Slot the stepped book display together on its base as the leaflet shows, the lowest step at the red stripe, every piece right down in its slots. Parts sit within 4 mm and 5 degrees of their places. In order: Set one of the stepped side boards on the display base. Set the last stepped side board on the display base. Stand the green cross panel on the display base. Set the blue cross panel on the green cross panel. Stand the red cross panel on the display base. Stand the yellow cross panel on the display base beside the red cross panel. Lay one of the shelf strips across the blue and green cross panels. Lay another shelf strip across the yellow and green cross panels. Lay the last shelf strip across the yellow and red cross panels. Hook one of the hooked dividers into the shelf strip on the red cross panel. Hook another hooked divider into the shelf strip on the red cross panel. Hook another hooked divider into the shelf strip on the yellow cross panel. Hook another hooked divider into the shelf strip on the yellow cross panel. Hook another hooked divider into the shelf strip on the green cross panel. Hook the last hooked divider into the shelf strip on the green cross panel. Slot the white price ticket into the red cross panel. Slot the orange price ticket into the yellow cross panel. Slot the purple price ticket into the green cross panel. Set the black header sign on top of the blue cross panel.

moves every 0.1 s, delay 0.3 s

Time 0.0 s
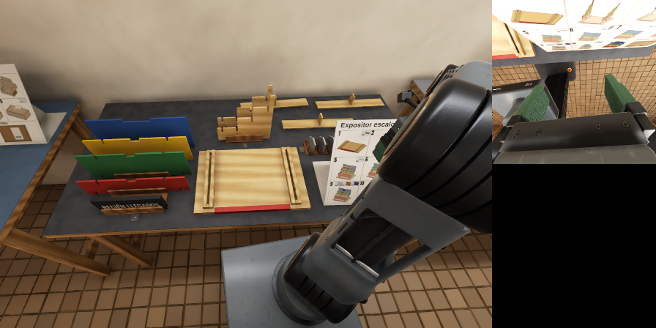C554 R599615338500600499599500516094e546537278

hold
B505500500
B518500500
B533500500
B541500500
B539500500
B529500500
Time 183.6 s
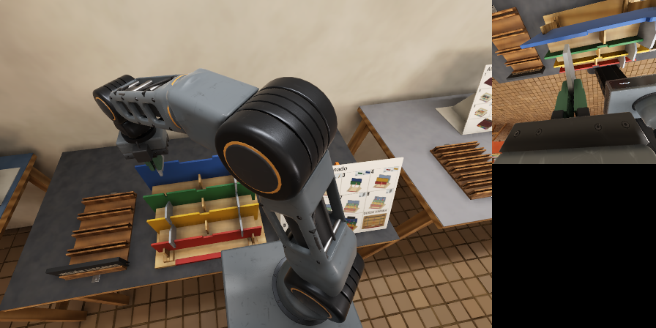C554 R441621332502600495599499516006e507545289

R500544501
R500537501
R500526500
R501514500
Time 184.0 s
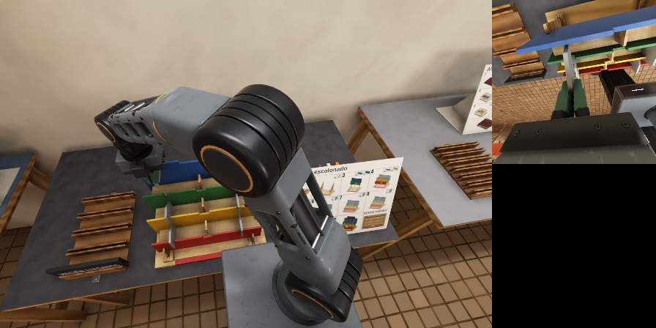C554 R438637331501600495599499516006e501549292

R501505500
hold
R500500500
hold
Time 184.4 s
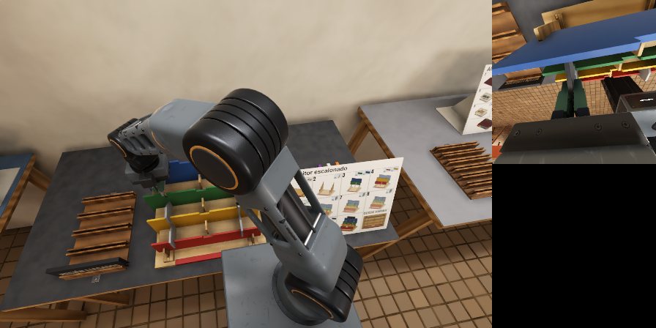C555 R439645331501600495599500516006e499551293

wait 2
R500502501
R500504502
R500506502
R500508501
R500510500
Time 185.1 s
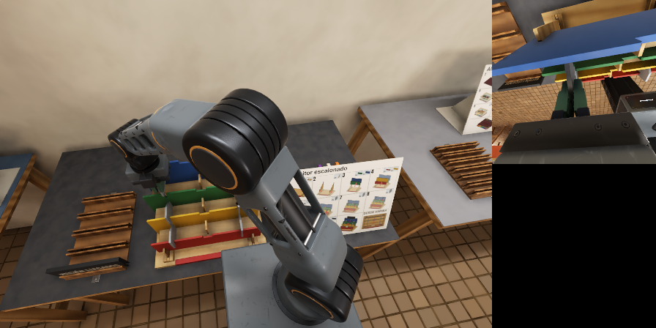C554 R439645332501600495599500516006e499552294

R500511500
R500512500
R500512500
R500511500
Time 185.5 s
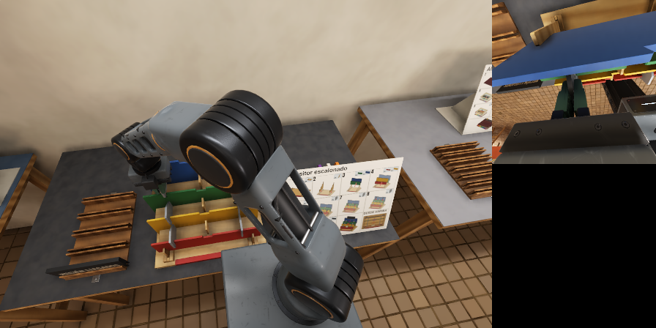C554 R439649332501600495599500516006e497553295

R501510500
hold
R500501500
hold
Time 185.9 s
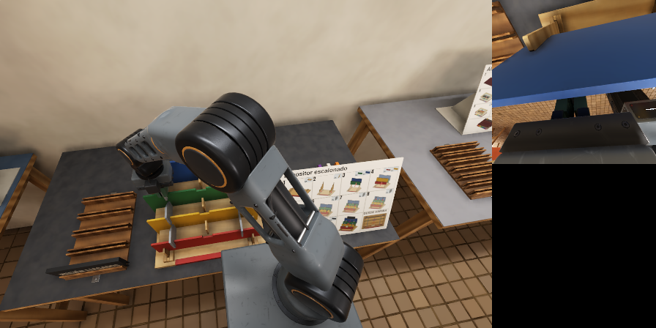C554 R438654332501600495599500516006e496554296

hold
R500501500500500500516
hold
hold
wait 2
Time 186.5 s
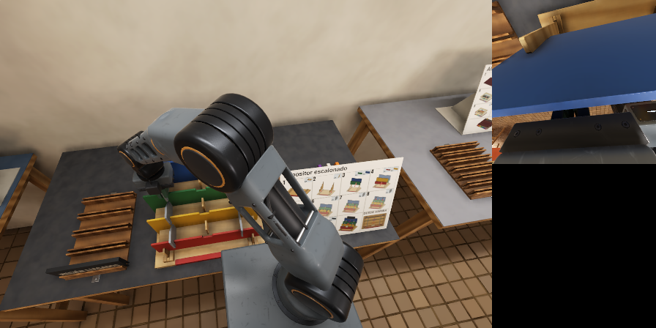C554 R438655332501600495599500516006e495555296

hold
R500498500500500500506
R500490500
R501479500
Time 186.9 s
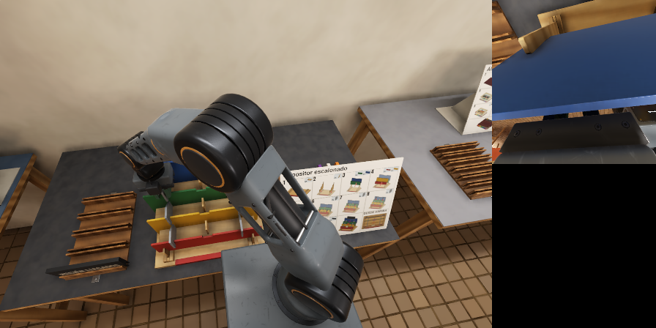C554 R439655332501600495599500516022e495555296

R502465501
R503454503
R508452508
R514457514
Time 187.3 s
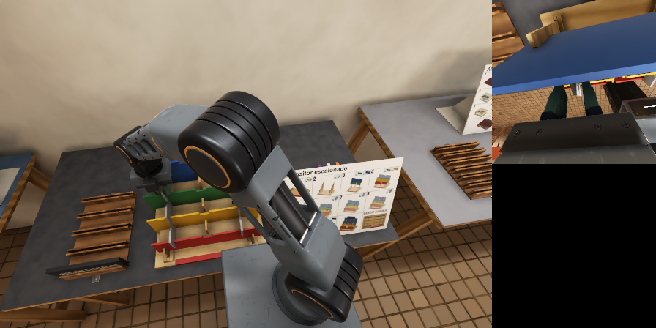C554 R439646332501600495599500516028e499552294

R523468523
R531479531
R537492535
R541502535501500499500
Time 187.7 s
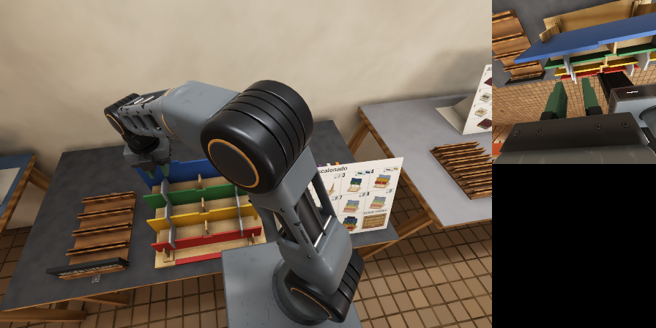C554 R445628338501600495599500516028e507546292

R542509534
R542513533
R543517532501500500500
R543519530
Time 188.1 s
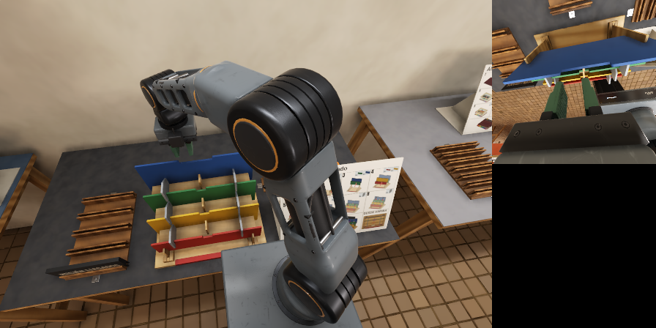C554 R463627354501600496599499516028e513545296

R544519528
R545519527
R546519525
R546519523501501500500
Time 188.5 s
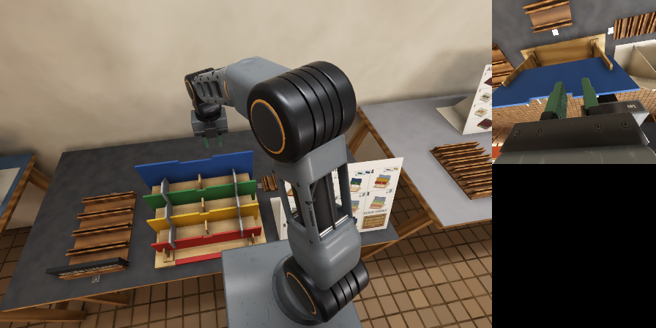C554 R482635367501600496599500516028e518547303

R547519522
R548519521
R549519519501500499500
R549519517
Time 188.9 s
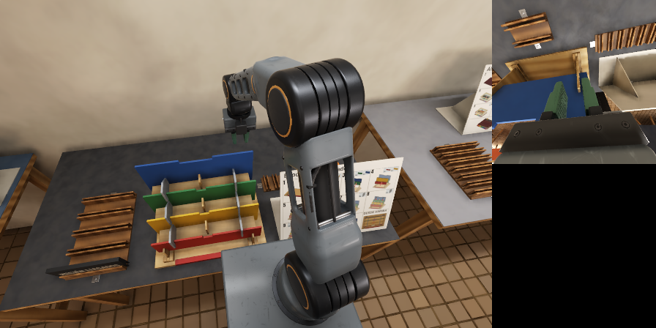C554 R503643377500600496599500515028e524549310

R549518516501500500500
R550518515501500500500
R551519512
R551519510
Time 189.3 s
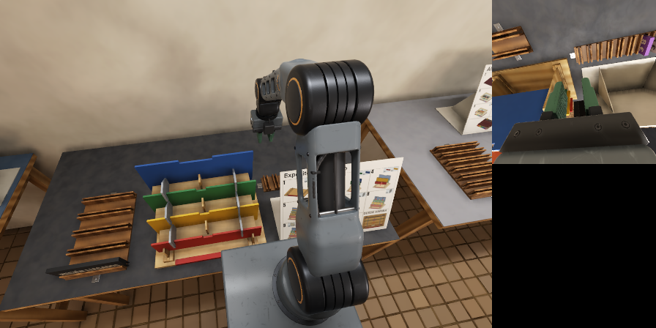C555 R524652385500600497599500516028e532553317

R551518509
R552519508501500499500
R551520506
R550521504501500500500
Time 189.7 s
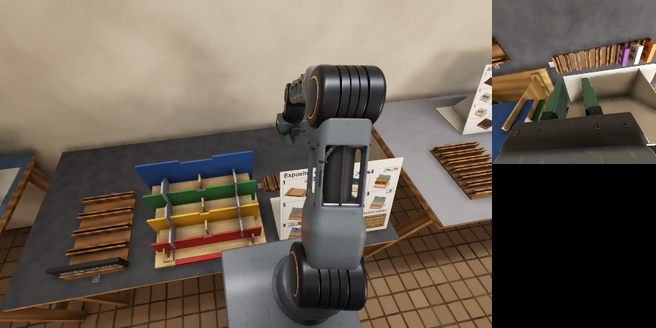C555 R547660389500600497599500516028e542559323

R550523503
R549526501
R546530500
R542534500501500499500
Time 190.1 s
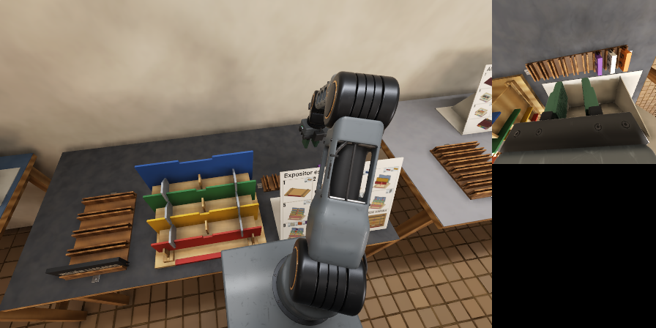C554 R570669391500600498599500516028e553566328

R535538499
R527539498
R516534499
R507526500
